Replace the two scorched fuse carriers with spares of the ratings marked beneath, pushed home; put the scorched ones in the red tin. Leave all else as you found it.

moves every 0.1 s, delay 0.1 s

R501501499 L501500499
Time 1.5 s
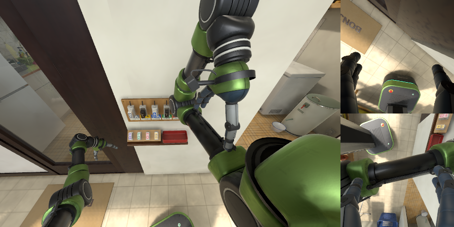C541 R529557303498600501476499597126t500425646i512574647m488574647e515580351 L379703360501600505583496556126t500575645i512426647m488426647e410635275

B496498500
B486492500
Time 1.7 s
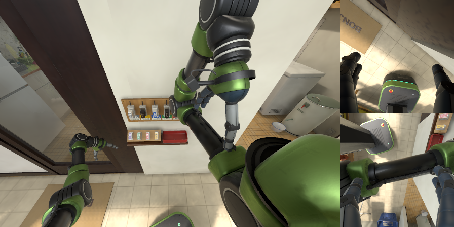C541 R529557303498600501476499597126t500425646i512574647m488574647e515580351 L379703360501600505583496556126t500575645i512426647m488426647e410635275

B472484500
L503497497 B460477501
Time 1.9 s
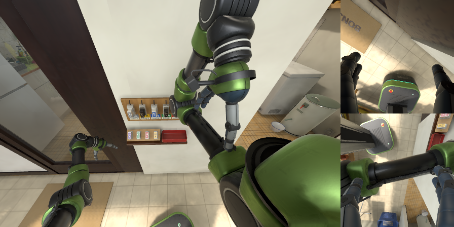C542 R530557303499600501476499597126t500425646i512574647m488574647e515580350 L381704360502600505583496556126t500575645i512426647m488426647e410635275

B452473501
B449472500
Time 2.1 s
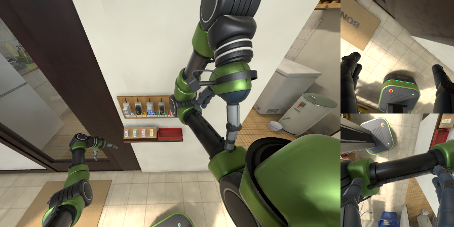C541 R530557303498600501476499597126t500425646i512574647m488574647e515580350 L380703360501600505583496556126t500575645i512426647m488426647e410635274

B451473500
B458477500
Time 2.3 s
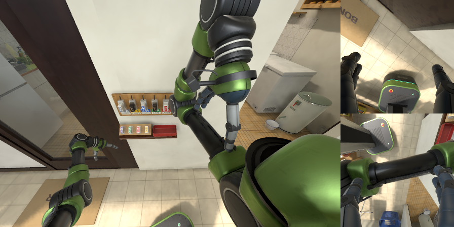C541 R529557304498600501476498597126t500425646i512574647m488574647e514581351 L379703361501600506583496556126t500575645i512426647m488426647e409635276

B469483501
R497501501 B483490500
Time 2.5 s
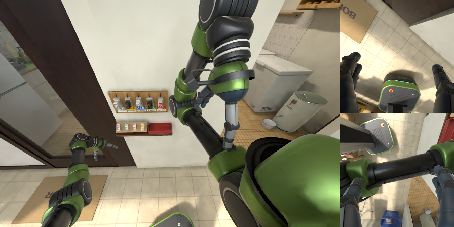C541 R529557304498600501476498597126t500425646i512574647m488574647e513581352 L378703361501600505583496556126t500575645i512426647m488426647e408634277

hold
hold
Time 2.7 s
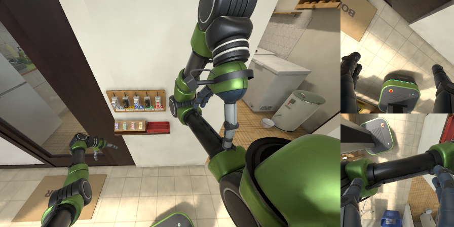C541 R528557304498600501476498597126t500425646i512574647m488574647e513581352 L378703361501600506583496556126t500575645i512426647m488426647e408634277

hold
hold
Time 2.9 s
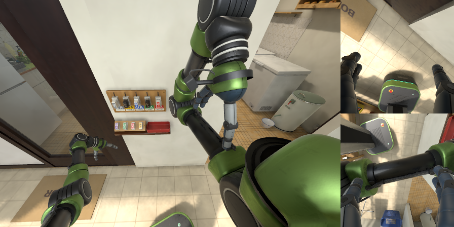C541 R529557304498600501476499597126t500425646i512574647m488574647e515581350 L380704360501600505583496556126t500575645i512426647m488426647e410634275

hold
hold
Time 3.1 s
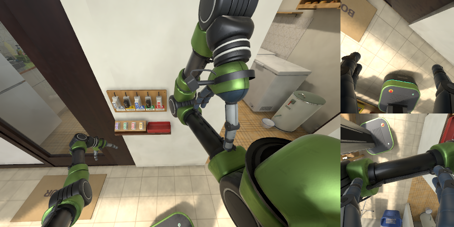C541 R529557303498600501476499597126t500425646i512574647m488574647e515581350 L380703360501600505583496556126t500575645i512426647m488426647e410635275

hold
hold
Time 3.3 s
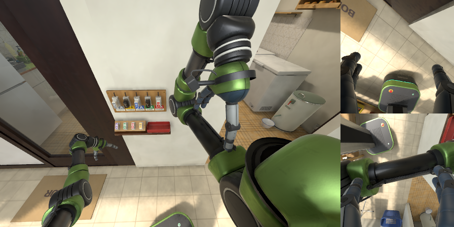C541 R529557303498600501476498597126t500425646i512574647m488574647e514581351 L379703361501600505583496556126t500575645i512426647m488426647e409635275

hold
hold
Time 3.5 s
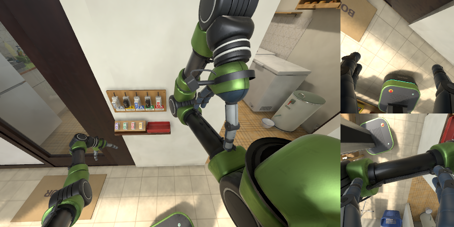C541 R529557304498600501476499597126t500425646i512574647m488574647e515581350 L379703360501600505583496556126t500575645i512426647m488426647e410635275

hold
hold
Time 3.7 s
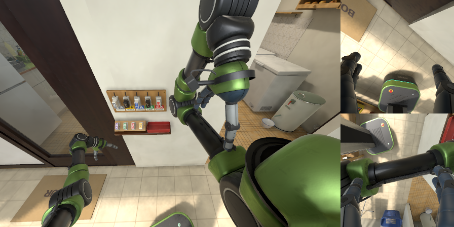C541 R529557303498600501476499597126t500425646i512574647m488574647e515581350 L379703360501600505583496556126t500575645i512426647m488426647e410635275

L505493500504501501500t500496500i500504500m500504500
L510484502508502503500t500488500i500512500m500512500
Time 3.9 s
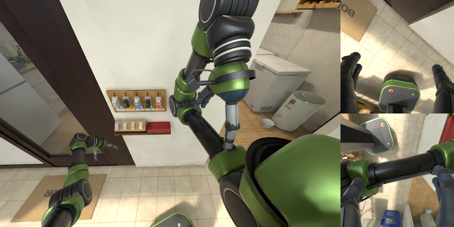C541 R529557303498600501476499597126t500425646i512574647m488574647e515581351 L379703361501600506583496555126t500574646i512427647m488427647e410635275

L516475504512503504500t500488500i500512500m500512500
L520468504515504505500t500489500i500511500m500511500
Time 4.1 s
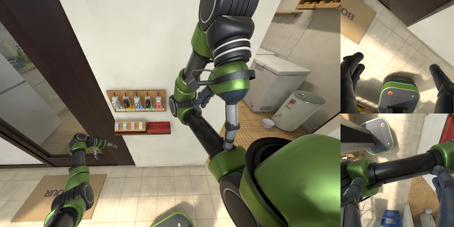C541 R529557303498600501476499597126t500425646i512574647m488574647e515581351 L382699361499599513584494554112t500565646i512436647m488436647e413640271

L523465504516505505500t500489500i500511500m500511500
L523464504517505506500t500489500i500511500m500511500
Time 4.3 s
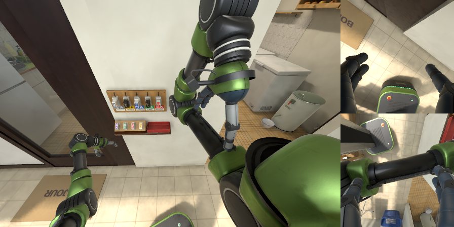C541 R529557303498600501476499597126t500425646i512574647m488574647e515581351 L384694362497598520585492552104t500561646i512440647m488440647e415642269

L523464506517505506500t500489500i500511500m500511500
L523464506518505506500t500489500i500511500m500511500
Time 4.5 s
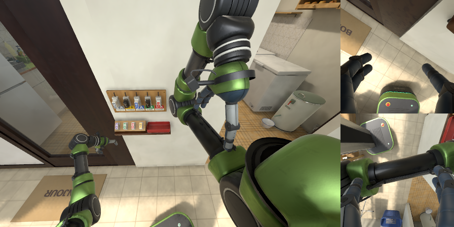C541 R529557303498600501476499597126t500425646i512574647m488574647e515581351 L388688364494595530587491548090t500554646i512447647m488447647e419647265

L523464506517505505500t500489500i500511500m500511500
L522465505517505505500t500489500i500511500m500511500
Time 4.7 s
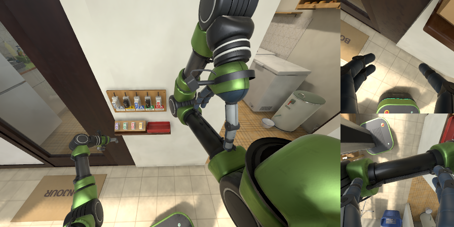C541 R529557304498600501476499597126t500425646i512574647m488574647e515581351 L393680365491590542589489544074t500546646i512455647m488455647e423651260

L522465506517505505500t500489500i500512500m500512500
L522465505518505506500t500488500i500512500m500512500
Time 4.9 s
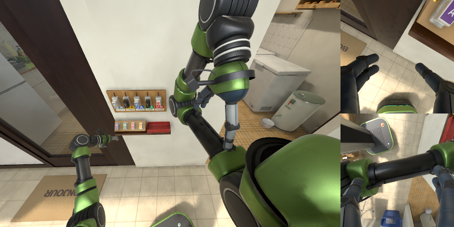C541 R529557304498600501476499597126t500425646i512574647m488574647e515581351 L397674367490586551591487540061t500539646i512462647m488462647e425653258

L522465506518505506500t500493499i500506499m500506499
L523465505518505506500t500497500i500503500m500503500
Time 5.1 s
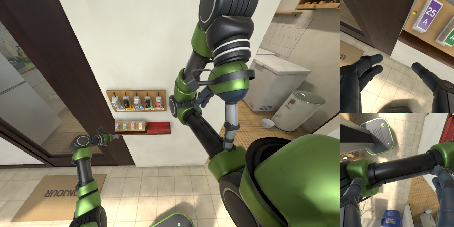C541 R529557304498600501476499597126t500425646i512574647m488574647e515581351 L400667368488579560592487536048t500533646i512468647m488468647e427655255

L522465506517505506500t500493498i500505499m500505499
L522465506517505505500t500484496i500512498m500512498
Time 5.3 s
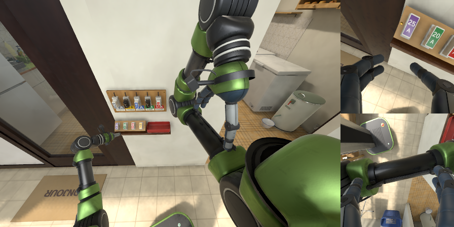C541 R529557304498600501476499597126t500425646i512574647m488574647e514581351 L403663369487574566594487533047t500533646i512468647m488468647e428655254

L522465506517505505500t500496499i500503499m500503499
L522465506518505506500t500504502i500498501m500498501
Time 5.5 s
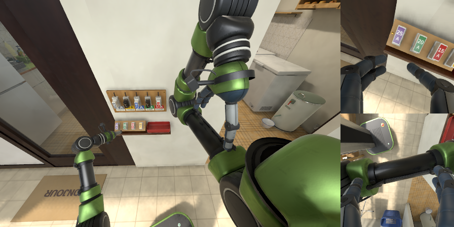C541 R529557304498600501476499597126t500425646i512574647m488574647e514581351 L408655371487565575595487528030t500522643i512476645m488476645e431657252

L522465505518505506500t500509502
L522466505518505506500
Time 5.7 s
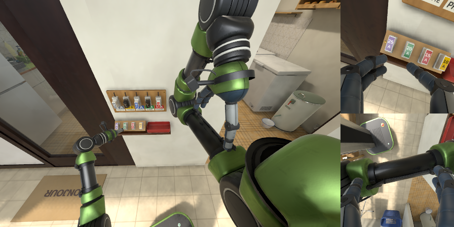C541 R529557304498600501476499597126t500425646i512574647m488574647e514581351 L411650372487558580596488525038t500527645i512472646m488472646e432657251

L522465506518505506500t500502500
L522465506517505506500
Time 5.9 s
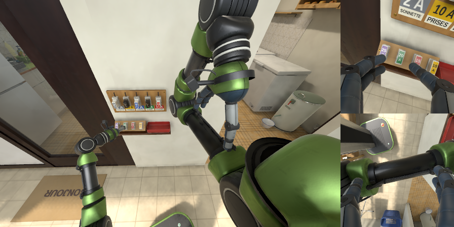C541 R529557304498600501476499597126t500425646i512574647m488574647e514581351 L415642374488547588598489519043t500531645i512471647m488471647e434658250

L522466506517505505500
L522466506518505505500
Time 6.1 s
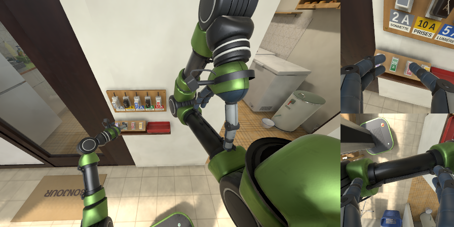C541 R529557304498600501476499597126t500425646i512574647m488574647e514581351 L419636375489537592598491516043t500531645i512471647m488471647e435658250

L521466506518505506500
L521465506518505506500
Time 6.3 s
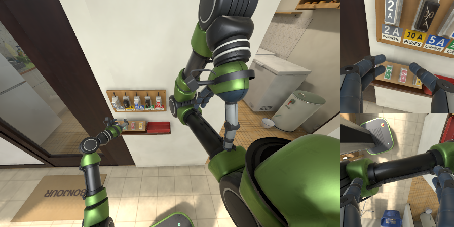C541 R529557304498600501476499597126t500425646i512574647m488574647e514581351 L422631376490530595599492513043t500531645i512471647m488471647e435659249

L521465506518505506500
L521466507517505505500
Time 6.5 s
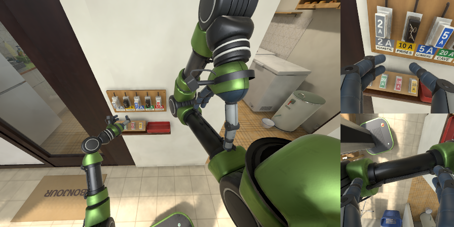C541 R529557304498600501476499597126t500425646i512574647m488574647e514581351 L426623378492517598600495508043t500531645i512471647m488471647e436659250

L519470506515505505500
L516475505513504504500
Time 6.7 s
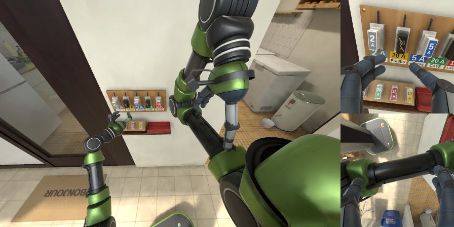C541 R529557304498600501476499597126t500425646i512574647m488574647e514581351 L430617379495507600600498505043t500531645i512471647m488471647e436658251

L510485502
hold
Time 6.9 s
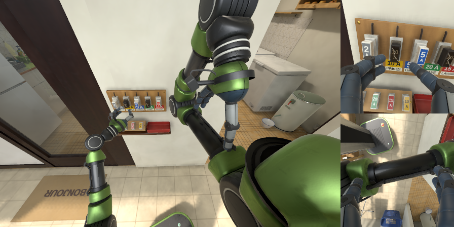C541 R529557304498600501476499597126t500425646i512574647m488574647e514581351 L432614380497502600600499503043t500531645i512471647m488471647e437658251

L501498499
hold
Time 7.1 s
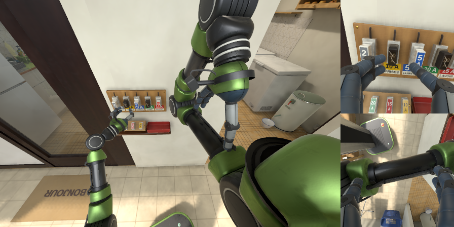C541 R529557304498600501476499597126t500425646i512574647m488574647e514581351 L432613380497500600600500503043t500531645i512471647m488471647e437658252

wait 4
L500501498
hold
hold
L498502505t500495500i500505500m500505500
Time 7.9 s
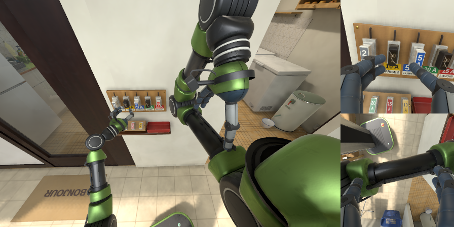C541 R529557304498600501476499597126t500425646i512574647m488574647e514581351 L432613380497500600600500503043t500531645i512471647m488471647e437658252

L495504513
L492505520501500501500
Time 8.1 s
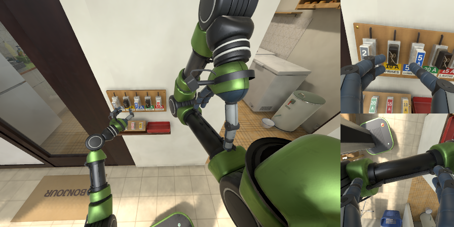C541 R529557304498600501476499597126t500425646i512574647m488574647e514581351 L432613380497500600600500503042t500530645i512471647m488471647e437658252

L491505523t500497499i500503499m500503499
L494504523t500491498i500507498m500507498
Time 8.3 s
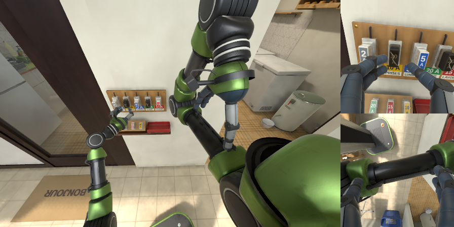C541 R529557304498600501476499597126t500425646i512574647m488574647e514581351 L431614384497500600600500503035t500527645i512475647m488475647e436657254

L497502522500500500500t500498500i500502500m500502500
L499501520t500495499i500504499m500504499
